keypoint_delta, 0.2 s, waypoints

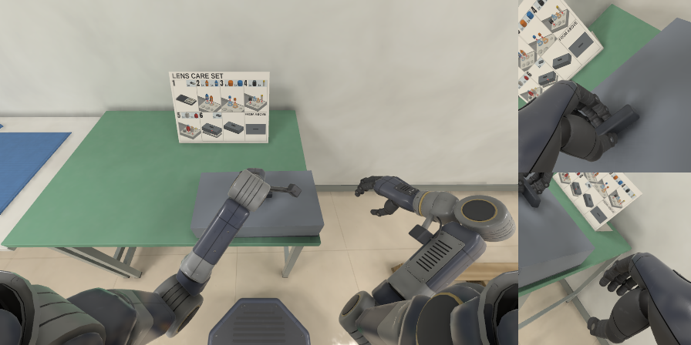R 312 508 294, -13 97 22, -48 -26 84, 47, tips 15 16 124, 21 78 126, 4 78 126, -13 78 122, -27 80 109. L -5 550 352, -2 100 5, -4 5 -100, 12, tips 16 -33 124, 21 -60 125, 4 -59 124, -13 -58 122, -27 -55 109. Base. Head 0 52. Camera 1499, 0 78 62, 100 0 0

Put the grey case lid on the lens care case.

R500500501502502496498500503t500500500m500500500r500501499l500499500 L499513500500499509499501485t503466484i499518492m501508497r501505498l500500500 B500500500 E500499
